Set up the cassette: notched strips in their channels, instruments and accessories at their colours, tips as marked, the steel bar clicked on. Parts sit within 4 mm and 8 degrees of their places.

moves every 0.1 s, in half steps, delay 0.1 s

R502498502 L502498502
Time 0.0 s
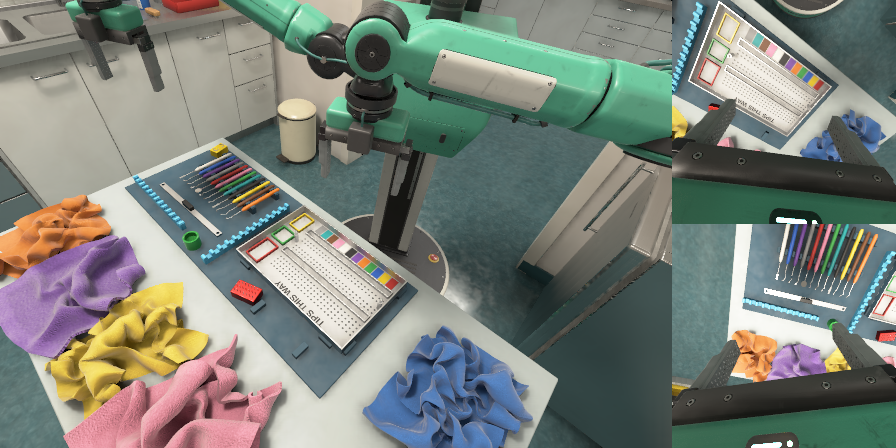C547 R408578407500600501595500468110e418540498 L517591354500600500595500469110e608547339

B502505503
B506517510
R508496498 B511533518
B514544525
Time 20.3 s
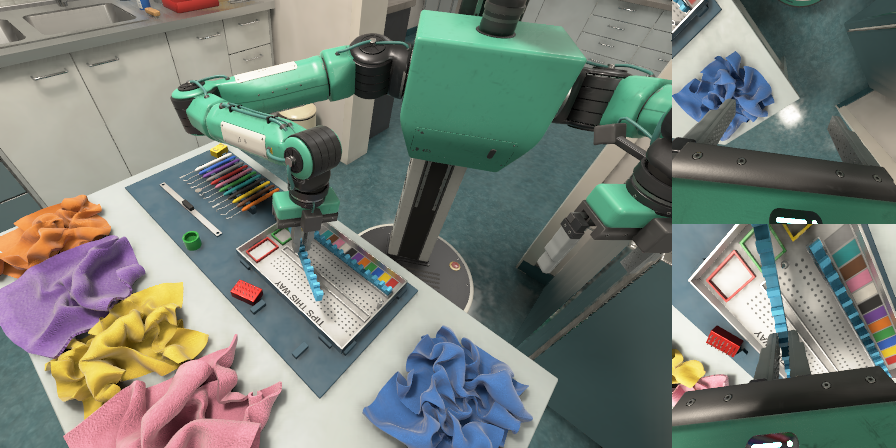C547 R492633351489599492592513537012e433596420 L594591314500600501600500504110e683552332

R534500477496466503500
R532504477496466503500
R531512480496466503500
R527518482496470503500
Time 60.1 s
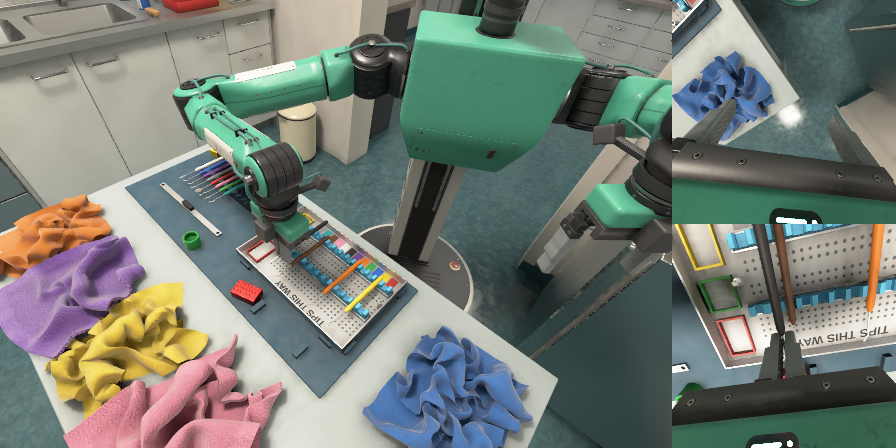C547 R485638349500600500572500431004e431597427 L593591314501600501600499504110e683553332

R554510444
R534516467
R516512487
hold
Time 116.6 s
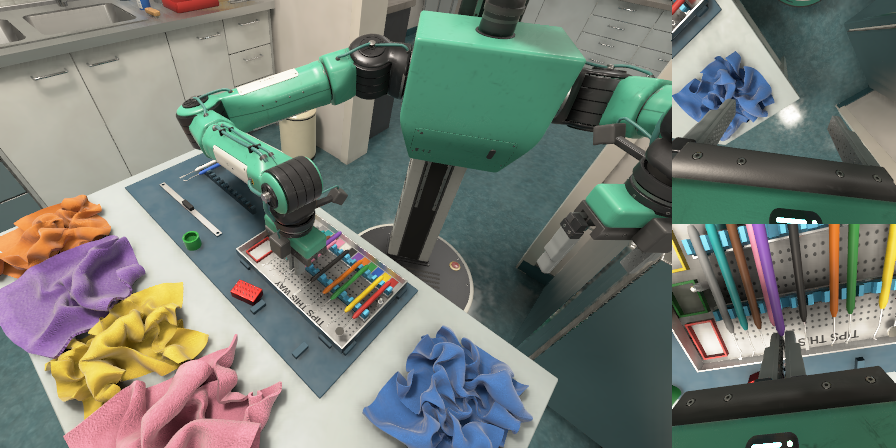C547 R492639341500600500573500431004e436601416 L594591314500600501600499504110e683553332

R535514469
R516512487
hold
hold
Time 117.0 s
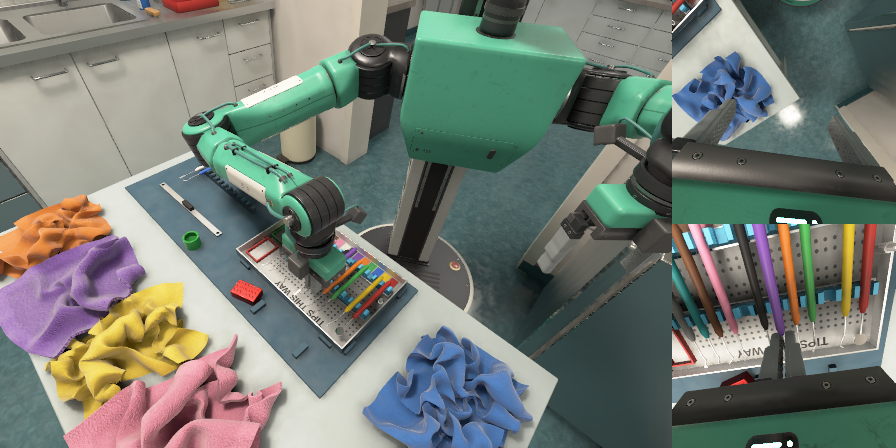C547 R499641334500600500573500431004e441605405 L594591314500600501600500504110e683553332

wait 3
R501498504
hold
hold
R500498502
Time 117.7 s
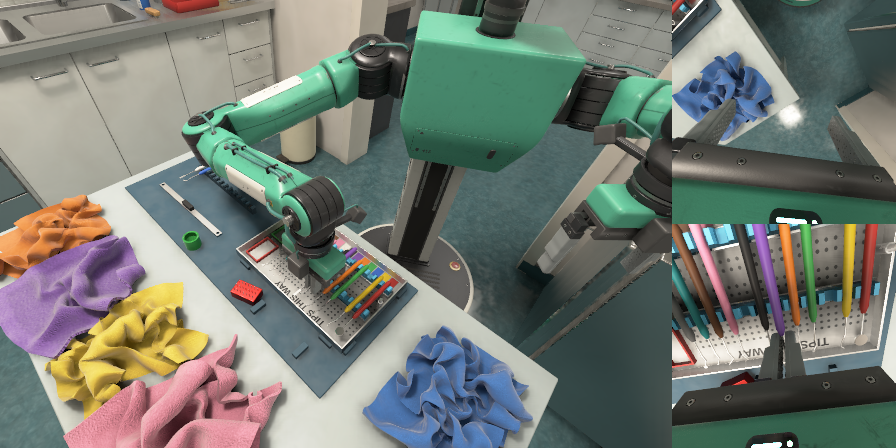C547 R498641335500600500573500431004e441605405 L594591314500600501600500504110e683553332

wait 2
R500502502
R500508500
R500518500
R502524502
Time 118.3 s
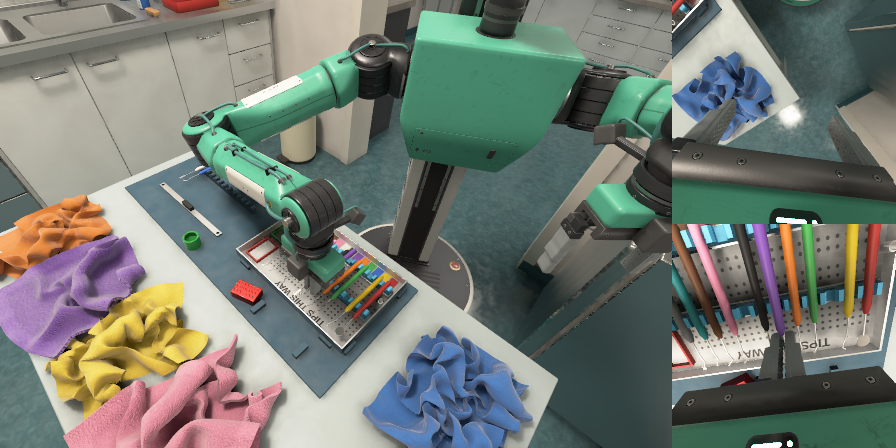C547 R498643334500600500573500431004e441605405 L594591314500600501600500504110e683553332

R502520502498500502500
R502512502
hold
R500502502500500500510
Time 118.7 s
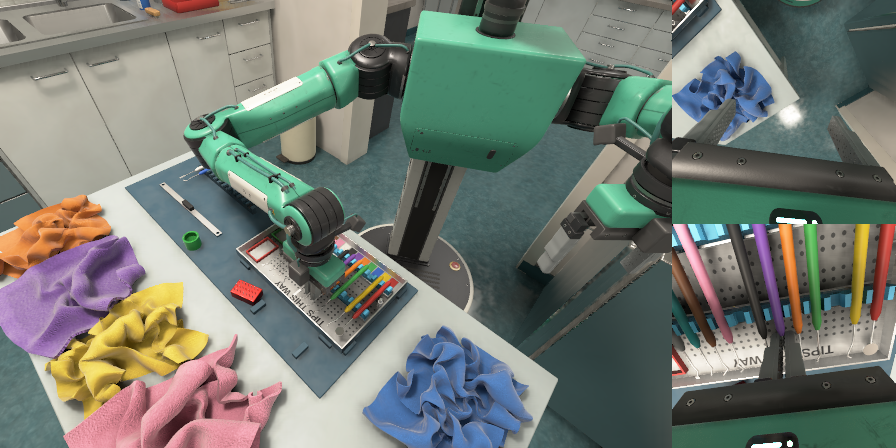C547 R498647335499600499573500431004e441607406 L594591314500600501600500504110e683553332

R500498502500500500505
R500498502
hold
hold
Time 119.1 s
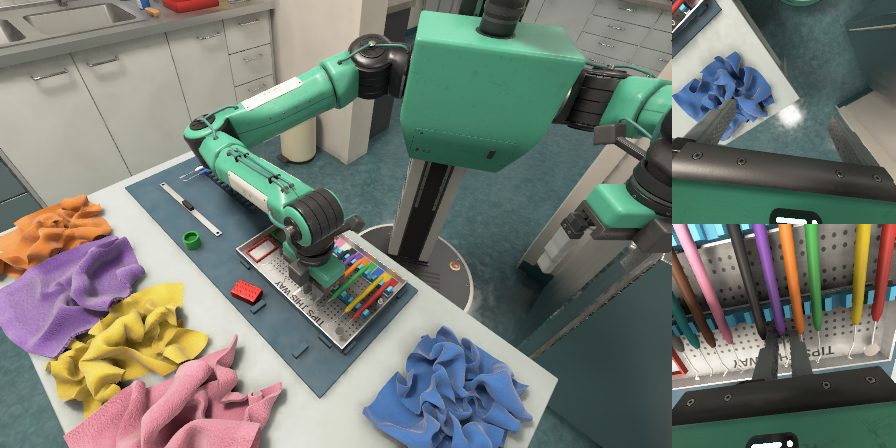C547 R498647335499600500573500431014e441607406 L594591314500600501600500504110e683553332

hold
hold
hold
R502478502
R497458505
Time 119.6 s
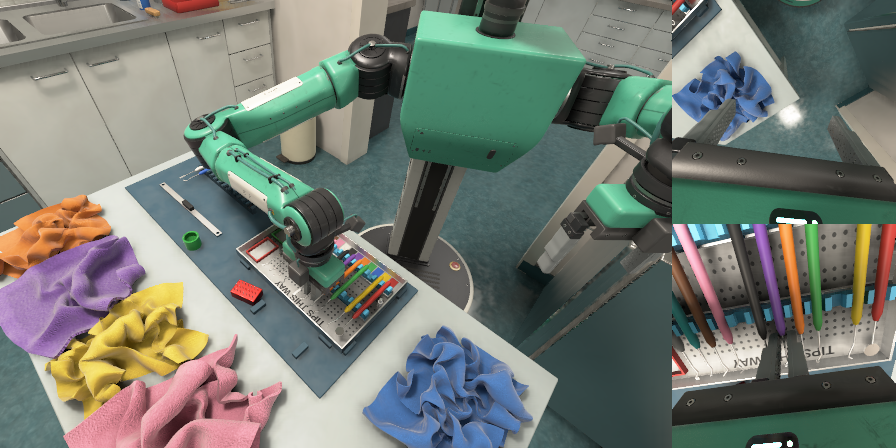C547 R498647335499600500573501431009e441607406 L594591314500600501600500504110e683553332

R477454527
R454462554e466470558
R435478572
R426490580
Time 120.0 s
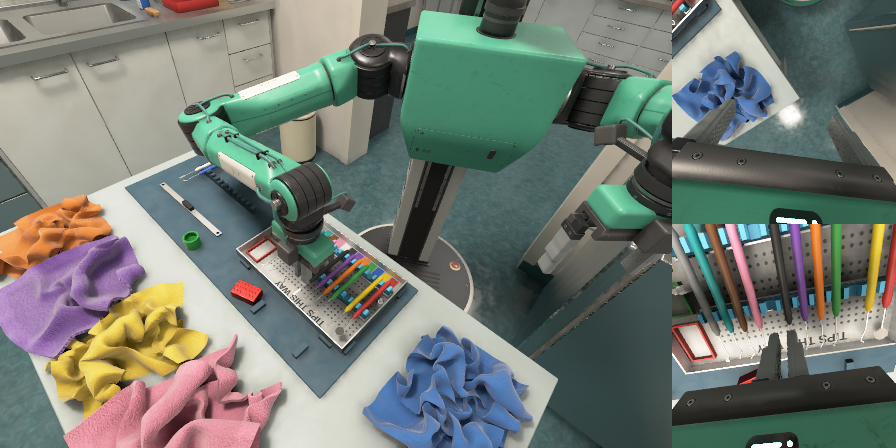C547 R492639342499600499573500431009e437603412 L594591314500600501600500504110e683553332

R424500582
R424498582
R426498582
R426498582
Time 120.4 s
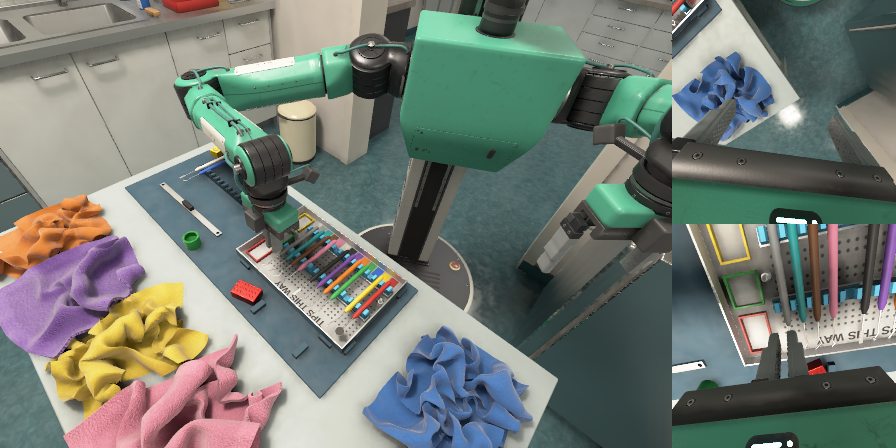C547 R475638359499600499573500431009e429596435 L594591314500600501600500504110e683553332

R426498582
R426498582
R426498582
R424498580
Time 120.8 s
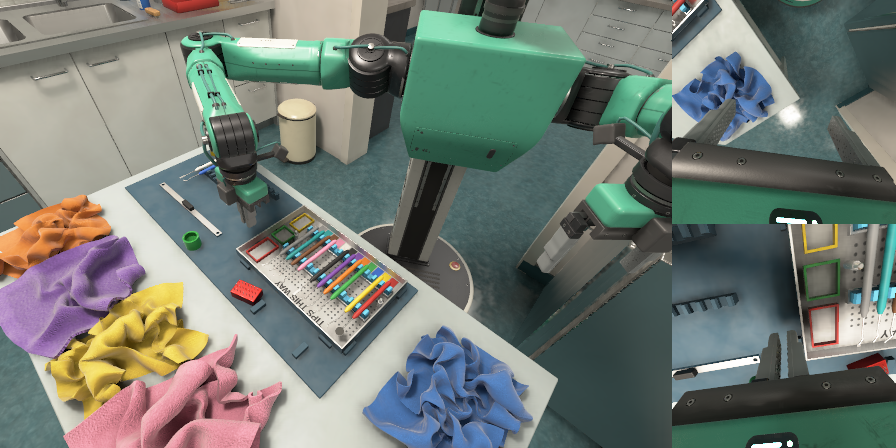C547 R459638376499600499573500431009e428585461 L593591314500600501600500504110e683553332

R426498582
R426498580e530446590
R426498582
R424496582
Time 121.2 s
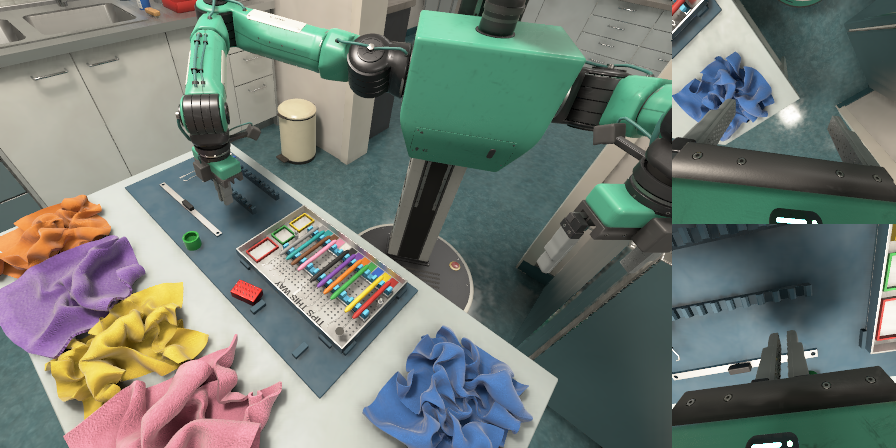C547 R443639393499600499573500431009e433571482 L594591314500600501600500504110e683553332

R426496582502500500500
R426498582
R428500579
R429504575e531478545
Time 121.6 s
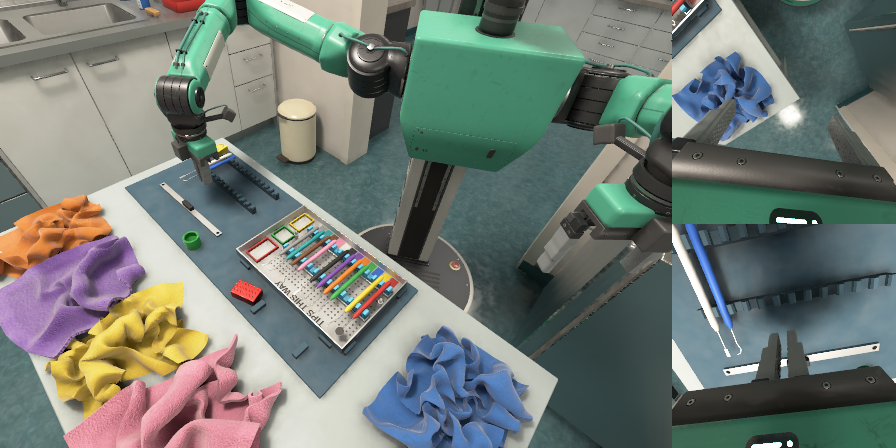C547 R427639410500600500573500431009e441561497 L594591314500600501600500504110e683553332

R448512557e517494525
R470518534
R489514514
hold
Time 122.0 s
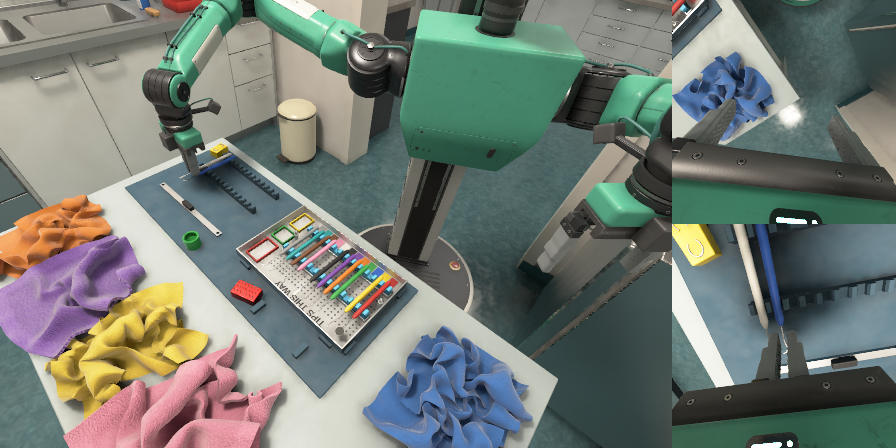C547 R417642420500600500573500431009e446558504 L593591314500600501600500504110e683552332

hold
hold
hold
hold
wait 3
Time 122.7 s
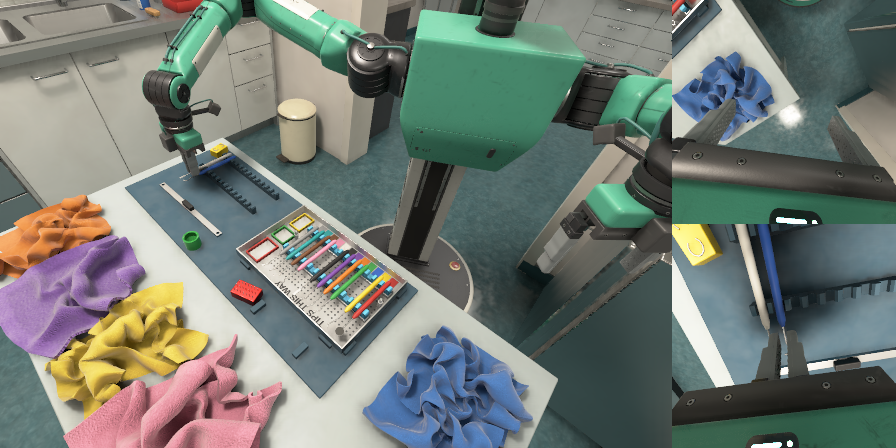C547 R417642420500600500573501431009e446558504 L593591314500600501600500504110e683553332

R502502500
R502510498498500500500
R502518498
R502524500
R502520502
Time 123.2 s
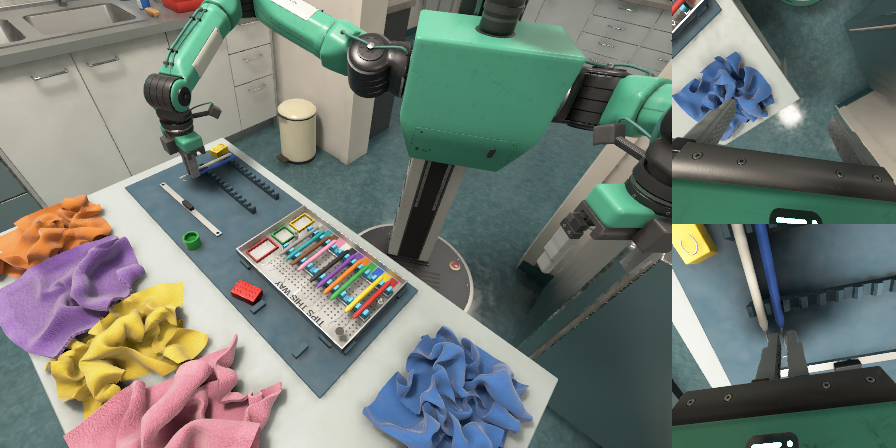C547 R417644420500600500573500431009e446558503 L594591314500600501600500504110e683553332

R500512502500500500500
R500504502
R502500502
hold
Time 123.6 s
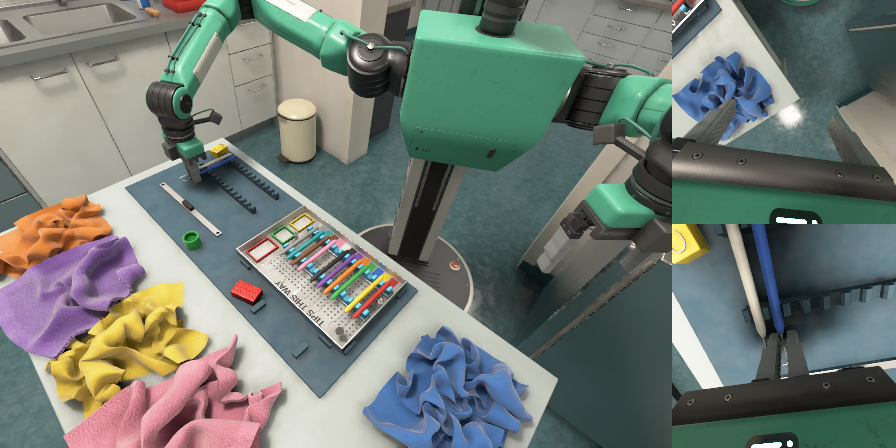C547 R416648420500600500573500432009e445559502 L593591314500600501600500504110e683553332

R502498502500500500497
hold
hold
hold
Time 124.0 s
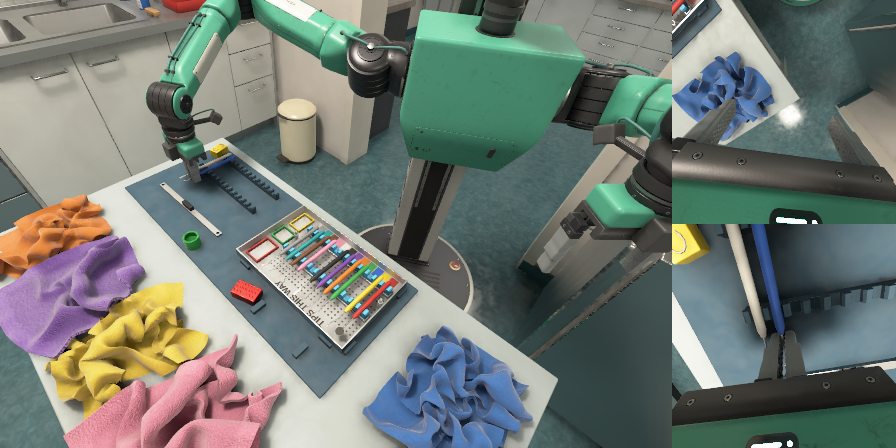C547 R417648420500600500573500432005e445559502 L594591314500600501600500504110e683553332

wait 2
R502496502
R502492502
R502484502
R502478502
R502472502
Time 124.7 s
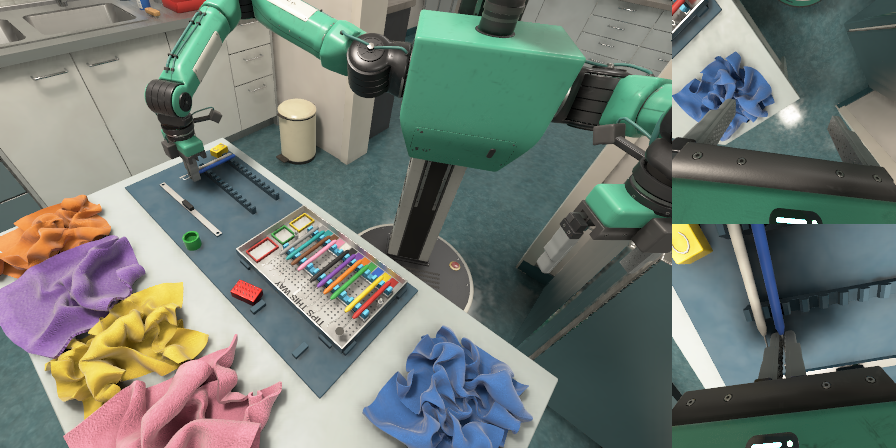C547 R417646420500600500573500432005e445558502 L593591314500600501600499504110e683553332

R502468502
R502468502
R502472502
R502478502
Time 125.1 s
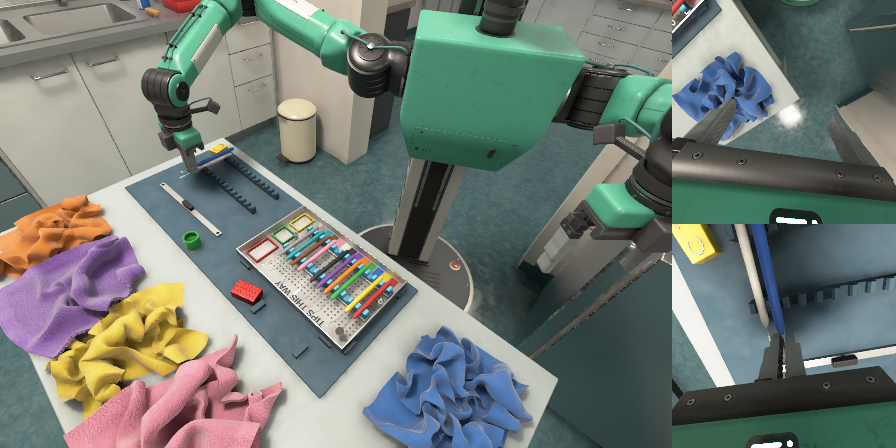C547 R417640420500600500573500431005e446557504 L594591314500600501600500504110e683553332

hold
hold
hold
R516496487
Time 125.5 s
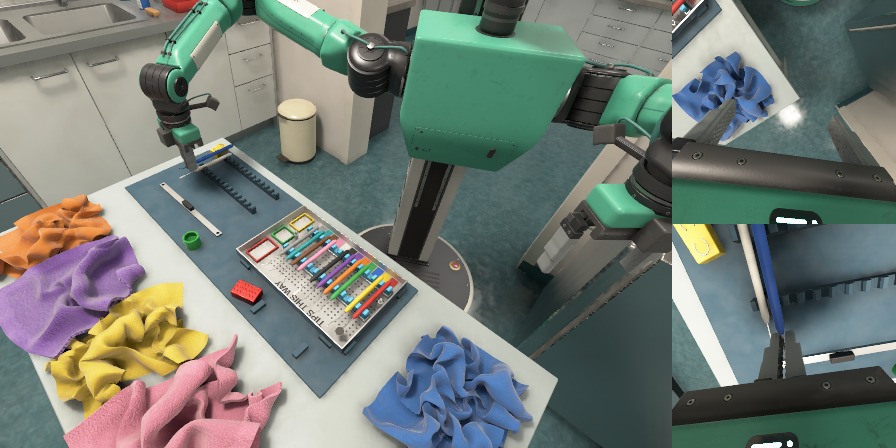C547 R417638420500600500573500432005e447557504 L593591314500600501600499504110e683553332

R531496471
R552496451
R565498436
R573498426e463536448
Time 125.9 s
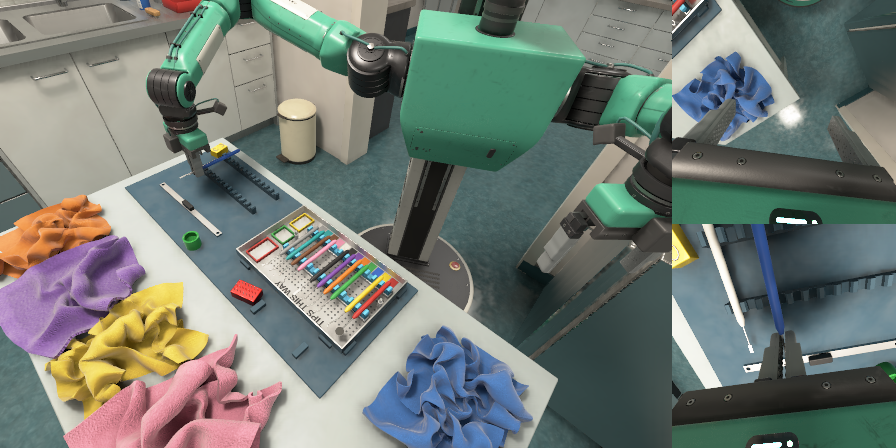C547 R424638412500600500573500432005e444558501 L594591314500600501600499504110e683553332

R575498424e460546443
R577496424
R577496424
R577498426
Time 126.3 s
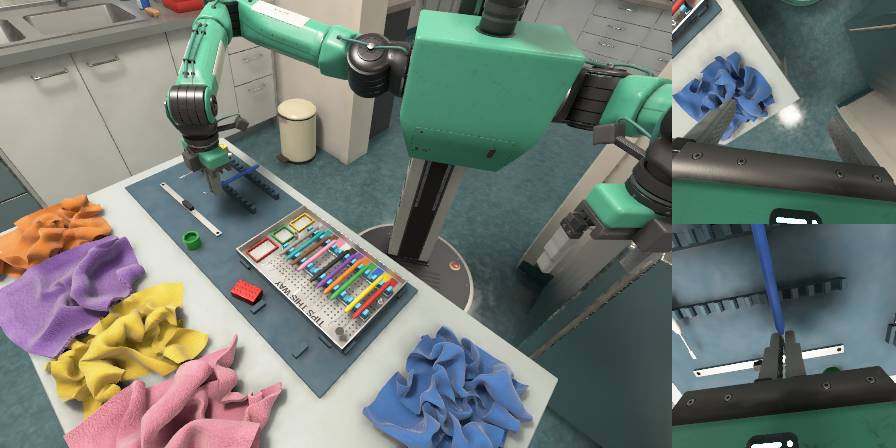C547 R440638396500600500573500431005e437566490 L593591314501600501600499504110e683552332

R577498424
R577498424
R575498424
R575498426
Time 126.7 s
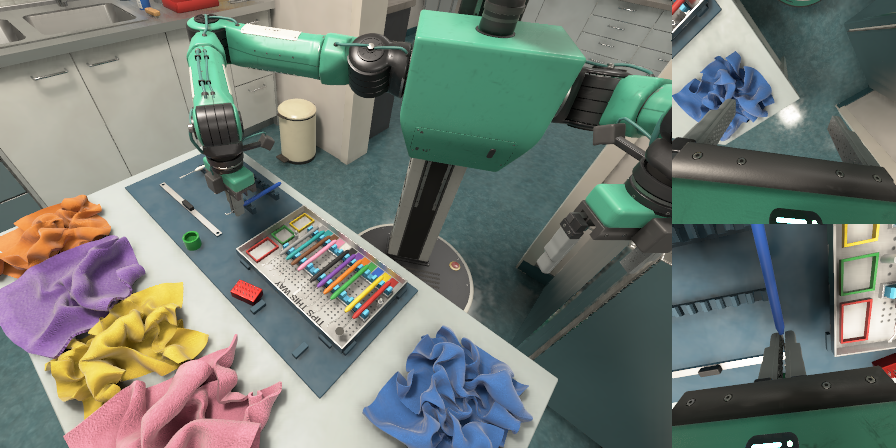C547 R455638379500600500573500431005e429578471 L593591314501600501600499504110e683552332

R577498424
R577498426
R577496424500500500500
R575496426e517542380
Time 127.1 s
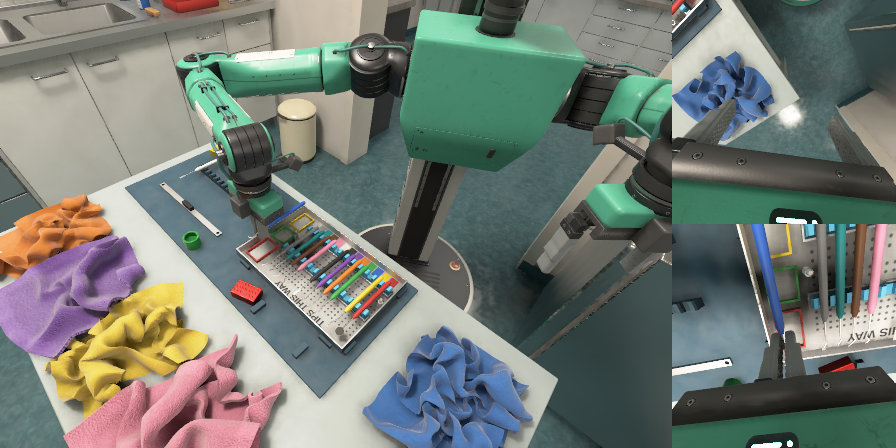C547 R471638363500600500573500431005e428592448 L593591314501600501600499504110e683552332

R577498424
R577498426500500500500
R577498426
R577498426
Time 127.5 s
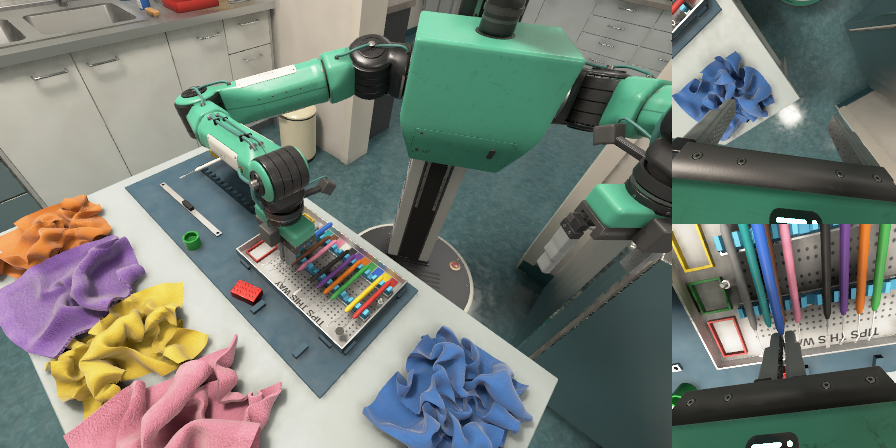C547 R487638347500600500573500431005e433600423 L594591314500600501600500504110e683553332

R575498424
R575500426e548492403
R570502431e546484413
R551508449e537496440
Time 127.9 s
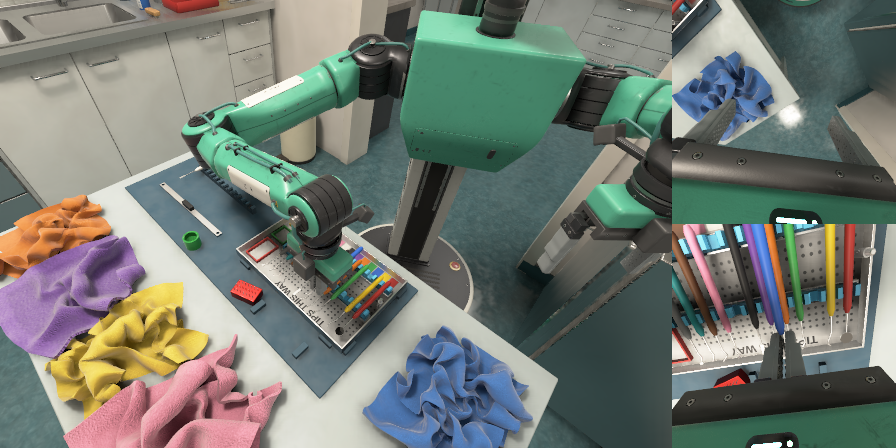C547 R503638330500600501573501431005e443603401 L594591314501600501600499504110e683552332

R531518471
R514512487
hold
R500498502
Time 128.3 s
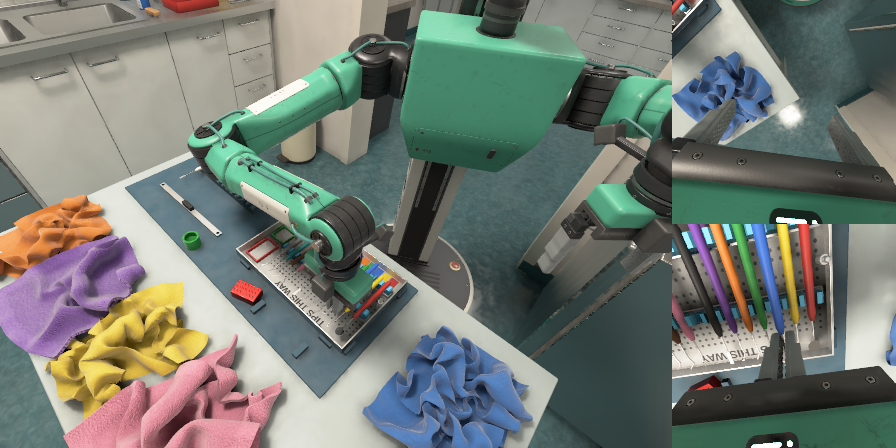C547 R509641324500600500573500431005e448603393 L594591314500600501600500504110e683552332

hold
hold
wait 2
R499498504
hold
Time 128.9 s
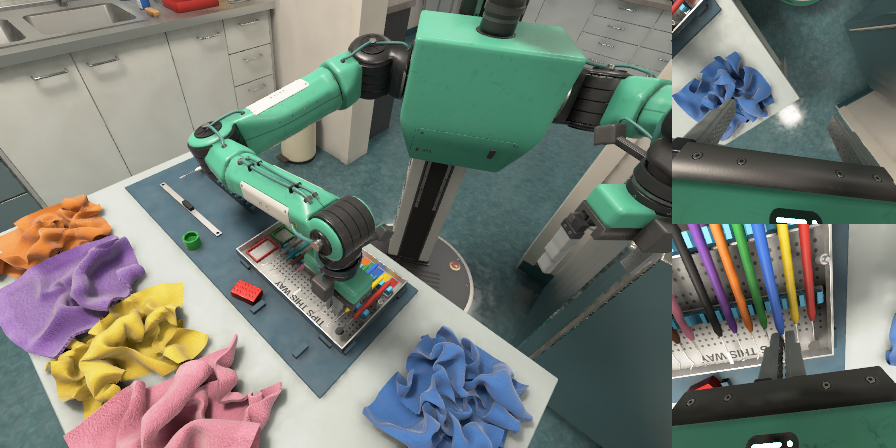C547 R509641324500600500573500431005e448603393 L594591314500600501600500504110e683552332

hold
hold
R500502500500502500500
R500508500
R500518502
